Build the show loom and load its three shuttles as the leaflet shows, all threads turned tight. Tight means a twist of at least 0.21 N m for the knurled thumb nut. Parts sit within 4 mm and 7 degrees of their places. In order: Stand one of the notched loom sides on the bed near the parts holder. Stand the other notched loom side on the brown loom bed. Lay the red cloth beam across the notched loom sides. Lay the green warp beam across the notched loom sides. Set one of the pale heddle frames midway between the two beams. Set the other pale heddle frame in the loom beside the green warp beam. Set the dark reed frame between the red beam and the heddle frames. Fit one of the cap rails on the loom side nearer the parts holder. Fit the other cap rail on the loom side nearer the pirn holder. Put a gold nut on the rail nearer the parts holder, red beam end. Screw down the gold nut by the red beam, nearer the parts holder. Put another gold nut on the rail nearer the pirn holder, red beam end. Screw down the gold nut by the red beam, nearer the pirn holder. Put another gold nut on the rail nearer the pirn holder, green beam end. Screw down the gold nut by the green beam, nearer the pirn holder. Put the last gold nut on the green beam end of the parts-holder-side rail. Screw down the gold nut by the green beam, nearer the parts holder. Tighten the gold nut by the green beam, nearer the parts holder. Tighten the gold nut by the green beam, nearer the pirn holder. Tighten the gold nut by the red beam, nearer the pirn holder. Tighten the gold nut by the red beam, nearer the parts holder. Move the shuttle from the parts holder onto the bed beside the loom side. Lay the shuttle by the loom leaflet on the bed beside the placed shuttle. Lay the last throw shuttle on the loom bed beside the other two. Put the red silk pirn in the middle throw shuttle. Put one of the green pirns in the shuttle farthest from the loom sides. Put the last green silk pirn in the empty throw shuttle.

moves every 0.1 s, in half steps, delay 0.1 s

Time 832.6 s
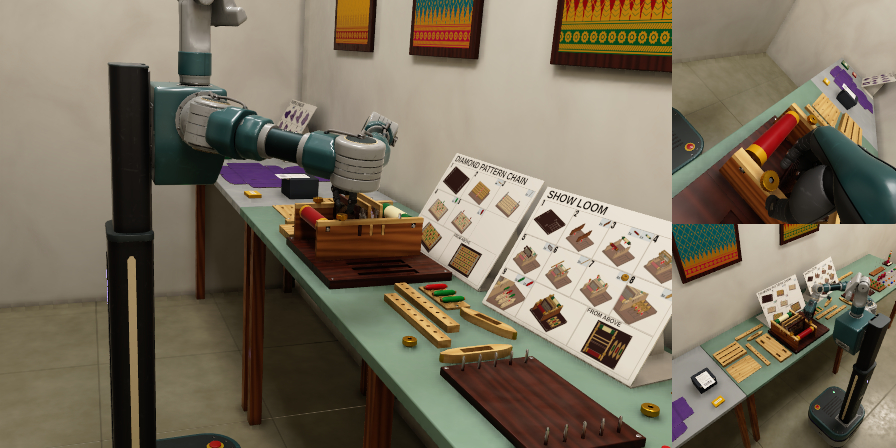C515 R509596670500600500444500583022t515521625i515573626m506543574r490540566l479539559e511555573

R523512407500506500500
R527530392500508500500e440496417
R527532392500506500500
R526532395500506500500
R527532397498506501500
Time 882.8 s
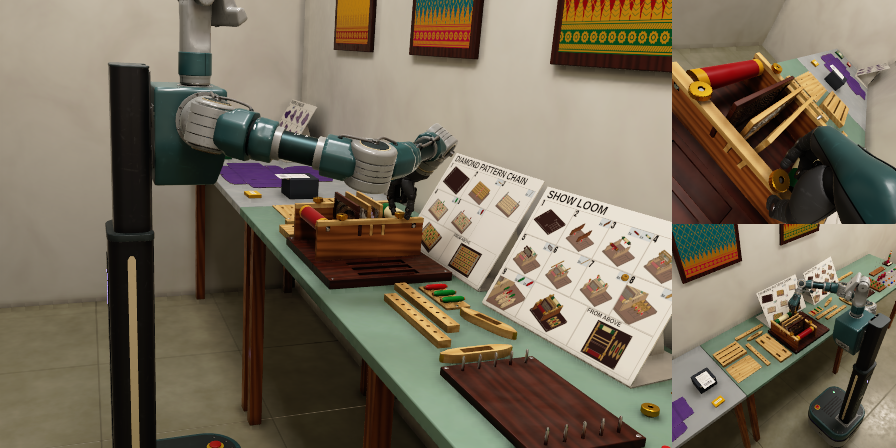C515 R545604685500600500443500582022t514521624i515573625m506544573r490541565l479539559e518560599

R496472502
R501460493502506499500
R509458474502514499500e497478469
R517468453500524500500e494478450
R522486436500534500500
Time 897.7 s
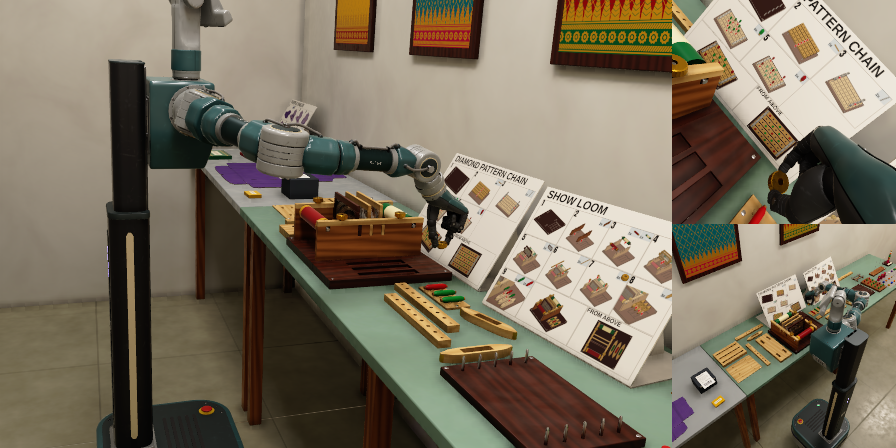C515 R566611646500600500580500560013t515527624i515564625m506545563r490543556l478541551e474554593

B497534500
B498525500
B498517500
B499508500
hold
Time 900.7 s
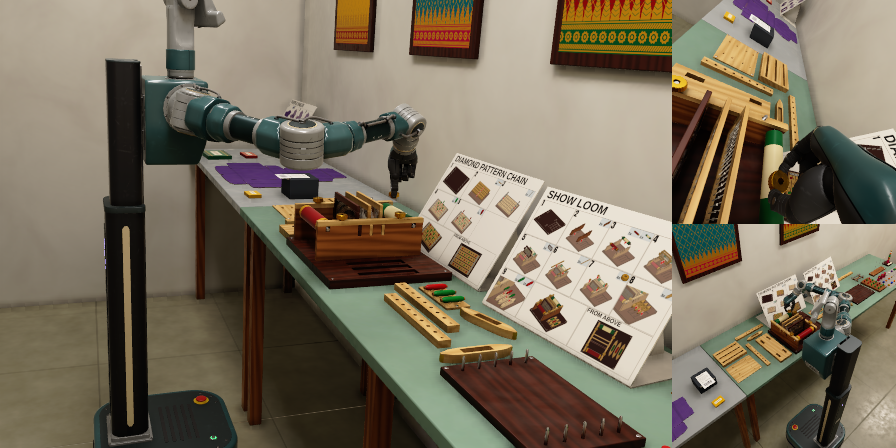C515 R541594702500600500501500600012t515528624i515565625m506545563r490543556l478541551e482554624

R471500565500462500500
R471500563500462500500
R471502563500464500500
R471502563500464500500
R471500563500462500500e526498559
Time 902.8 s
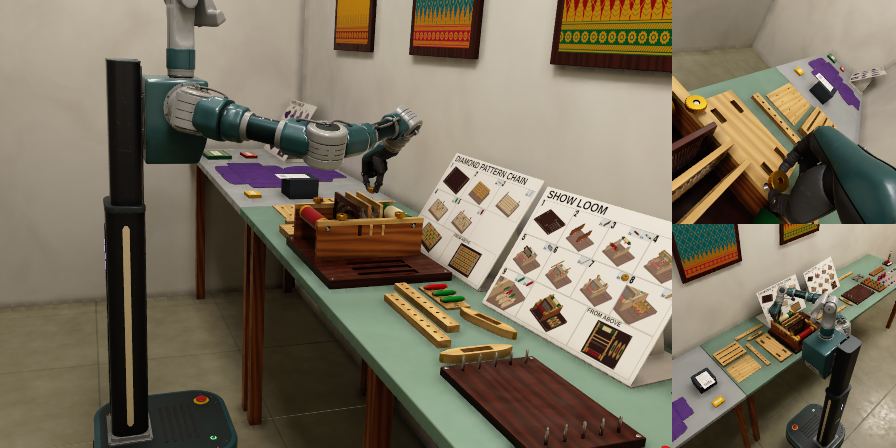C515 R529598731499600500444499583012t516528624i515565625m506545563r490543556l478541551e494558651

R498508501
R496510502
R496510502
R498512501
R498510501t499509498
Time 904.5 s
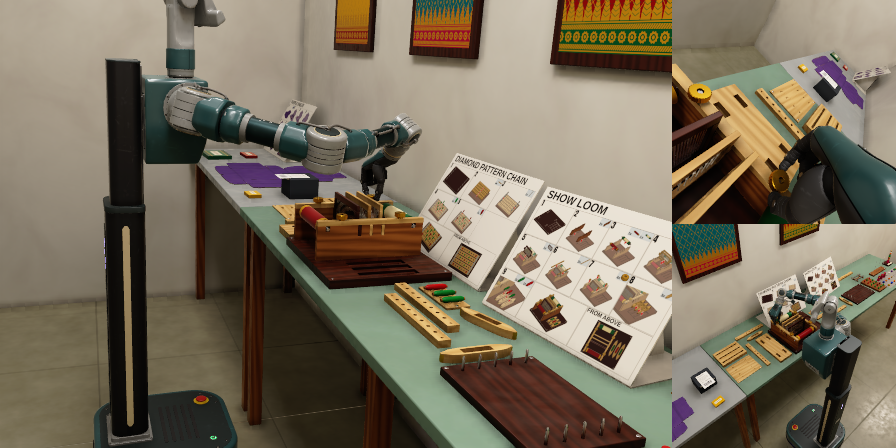C515 R529603731500600500443500582017t514525624i516568625m506545565r490542558l478541553e494561651

Rt485507500i514493500m500500502l501500502
Rt490508500i509492500r500500502
Rt498509500i502491499m500500502l500500501
Rt506511499i496490498l500500501
Rt509511499i493489497
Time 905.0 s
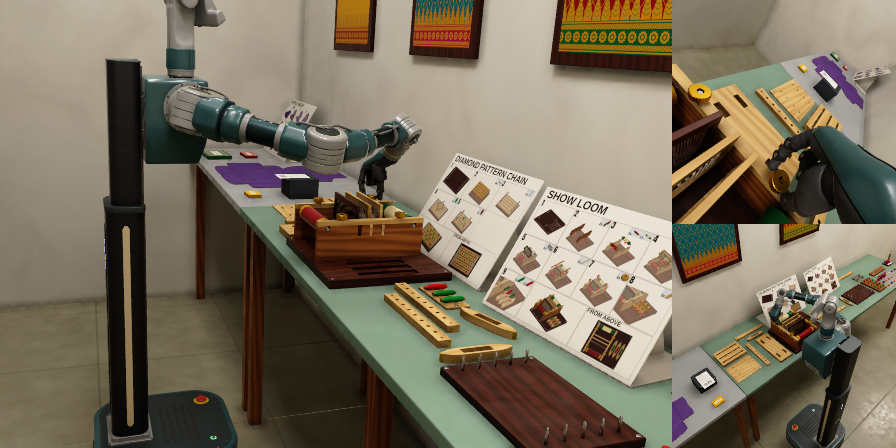C515 R529603731500600500443500582004t499534624i530559625m506545568r490542561l479540555e494561651

Rt510506500i495493498
Ri495493498
Rt510506499i495493497r500500501
Rt510506498i494493497m500500501
Rt511507497i493493496
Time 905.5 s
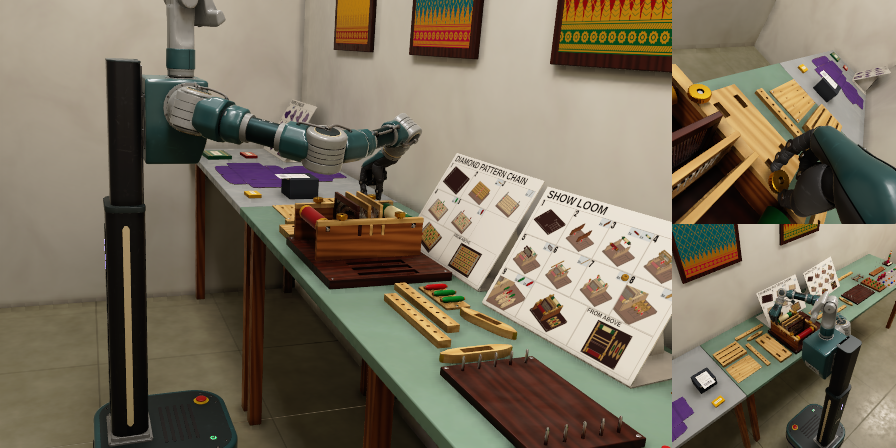C515 R529603731500600500443500582005t503533624i527560625m506545568r490542561l479540556e494561651

Rt512508497i494492496
Rt511509497i494491497
Rt510510497i495491497
Rt509511497i497490497l500500501
Rt503499500i498501500
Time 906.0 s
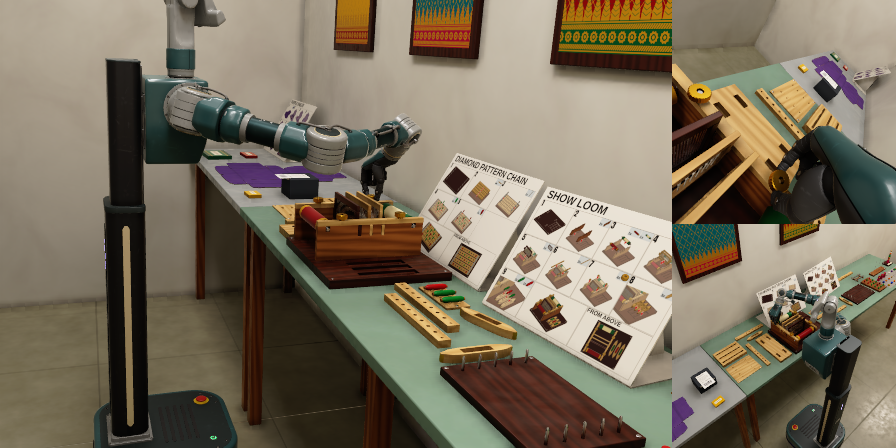C515 R529603731500600500443500582011t513528624i516564625m506545569r490542562l479540556e494561651

Rt501496500i499504500
Rt500496500i500505500
Rt496497500i504503500
Rt489501500i510499500
Rt485505500i514494500
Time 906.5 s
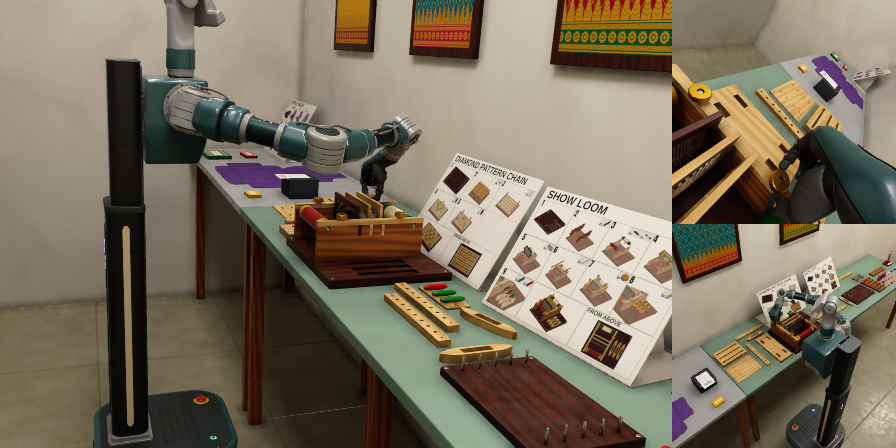C515 R529603731500600500443500582018t512524624i518569625m506545569r490542562l478540557e494561651

Rt487508500i512492500
Rt495509499i505492499
Rt504510499i498491498
Rt509511499i494489497
Rt510507500
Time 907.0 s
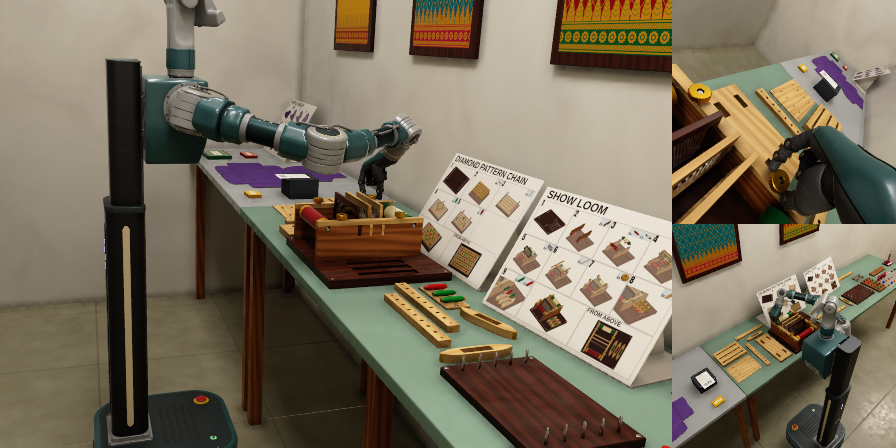C515 R529603731500600500443500582002t500535624i530559625m506545569r490542562l478540557e494561651

Ri495492498
Rt510506499i495493497
Rt511506498i494493497
Rt511506498i493493497
Rt512507498i493493497
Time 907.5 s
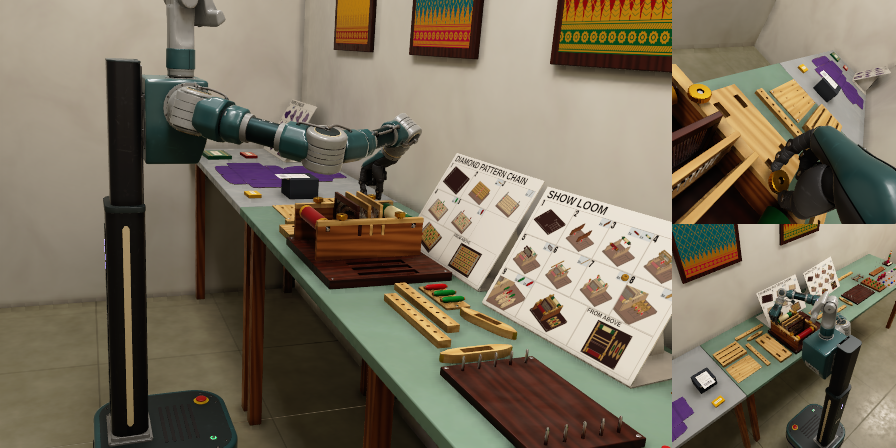C515 R529603731500600500443500582006t503532624i526561625m506545569r490542562l478540557e494561651

Rt512509497i494492496
Rt512510497i495491497
Ri496490497
Rt504500500i496500500
Rt502498500i498502500
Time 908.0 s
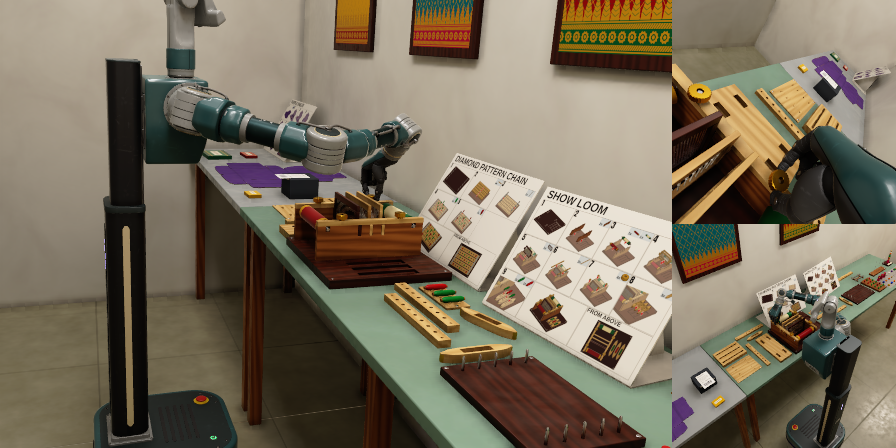C515 R529603731500600500443500582012t513528624i516565626m506545569r490542562l478540557e494561651

Rt501496499i499504499
Rt498497499i502503499
Rt492499500i508501500
Rt487504500i513496500
Rt486507500i514493500
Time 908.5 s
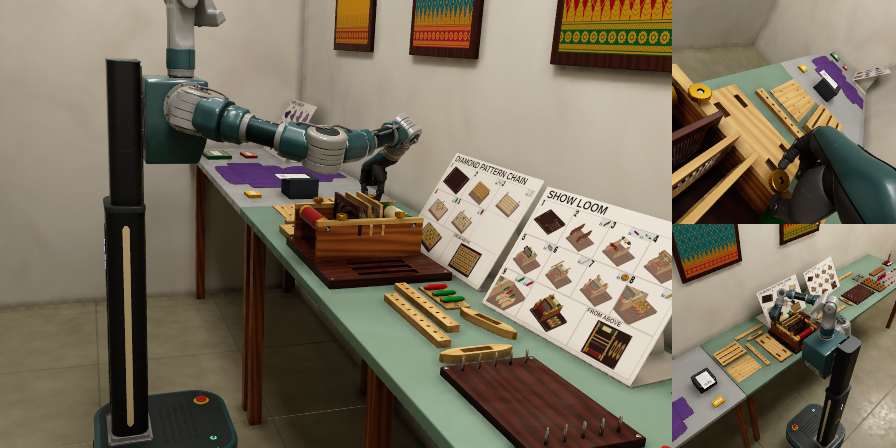C515 R529603731500600500443500582018t509524624i520569625m506545569r490542562l478540557e494561651

Rt492508500i508492500
Rt500509500i501491499
Rt507511499i495489498
Rt509511499i493489497
Rt509507500i494492498
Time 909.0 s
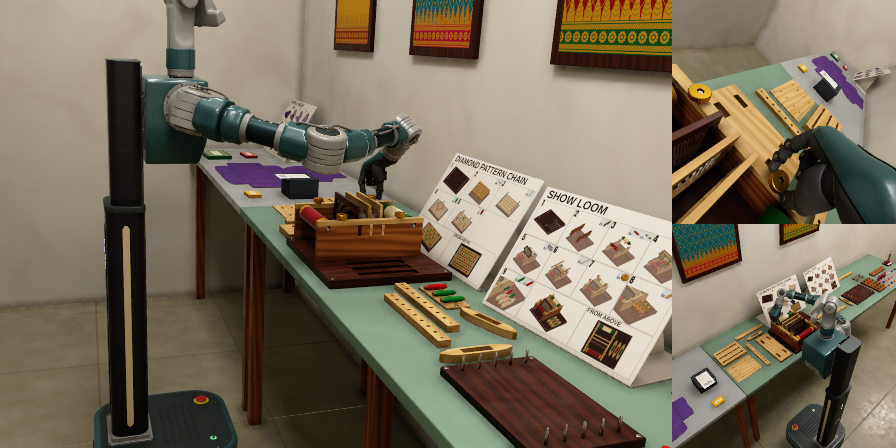C515 R529603731500600500443500582003t501534624i530558625m506545569r490542562l478540557e494561651

Rt510506499
Ri495493497
Rt511507498i494493496
Rt512507498i493493496
Rt512508497i493492496
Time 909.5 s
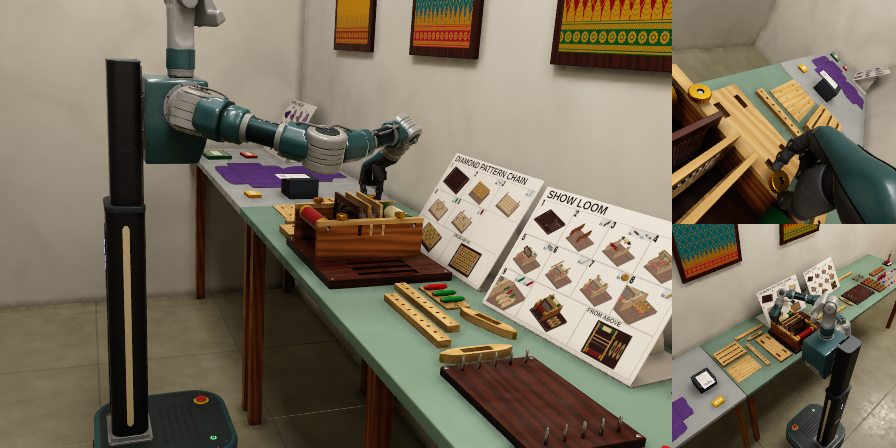C515 R529603731500600500443500582007t504531624i525562625m506545569r490542562l478540557e494561651

Rt512510497i494491497
Rt511511497i496490497
Ri498489497
Rt503499500i498501500
Rt501496499i499504499
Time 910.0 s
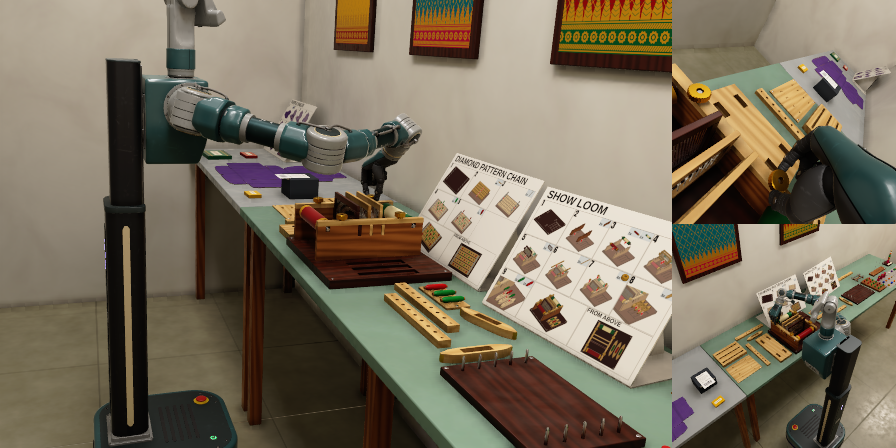C515 R529603731500600500443500582013t515528624i516565625m506545569r490542562l478540557e494561651

Rt499496499i501504499
Rt494498500i505502500
R496500502t488502500i511498500
Rt485507500i514494500
Rt489509500i511492500
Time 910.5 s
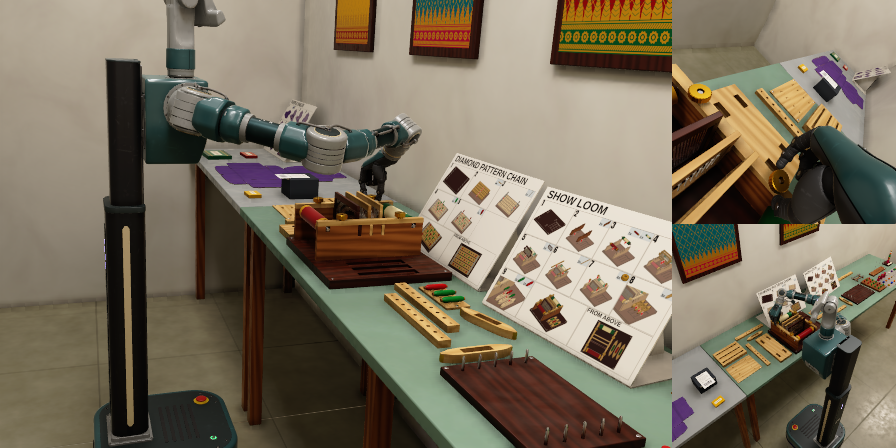C515 R529603731500600500443500582017t506525624i524568625m506545569r490542562l478540557e494561651

Rt497509500i504492500
Rt505510499i497490498
Rt509511499i493488497
Rt510507500i494492498
Rt510506500
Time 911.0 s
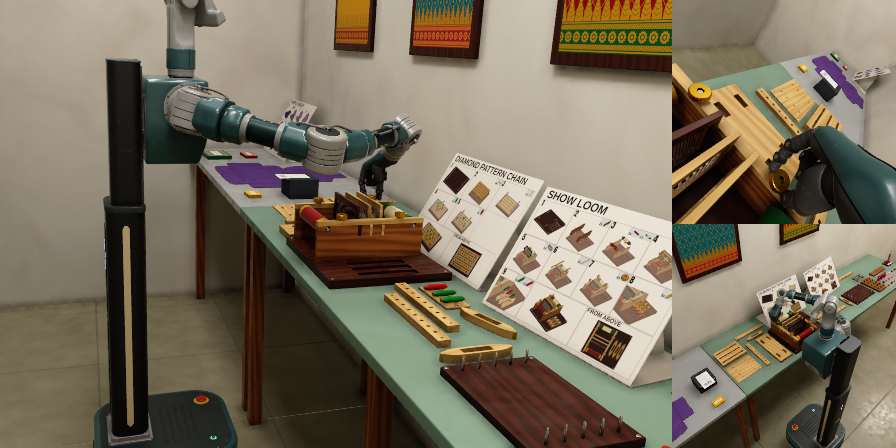C515 R529604731500600500443500582002t500535624i529558625m506545569r490542562l478540557e494561651

Rt510506499i495493497
Rt510507498i494493497
Rt511508497i494493496
Rt512508497i494493496
Rt511510497i494492497
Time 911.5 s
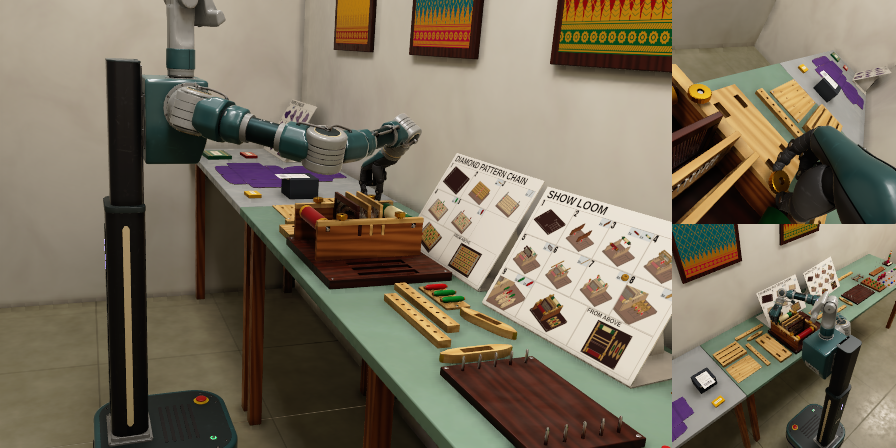C515 R529604731500600500443500582009t506530624i523562625m506545569r490542562l478540557e494561651

Rt510511497i495491497
Rt509511497i497490497
Rt503499500i497501500
Rt502497499i499504500
Rt501496500i500505500
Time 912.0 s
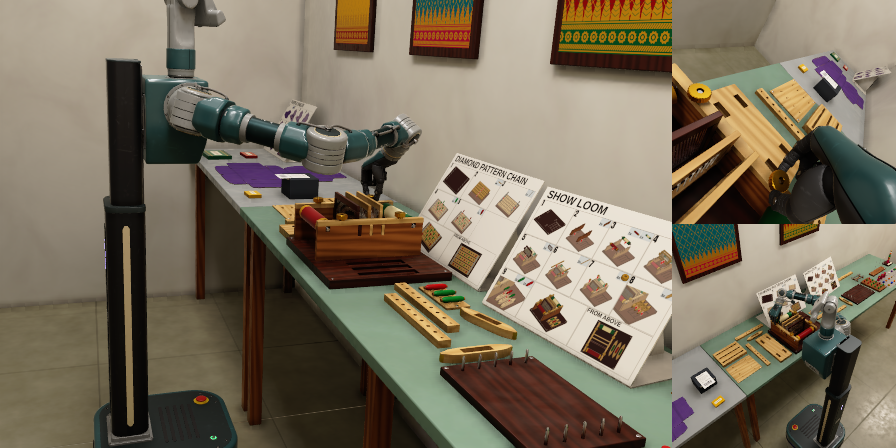C515 R529604731500600500443500582013t514527624i515565625m506545569r490542562l478540557e494561651

Rt497497500i503503500
Rt491500500i509500500
Rt485505500i513495500
Rt486508500i513493500
Rt493508500i506492500
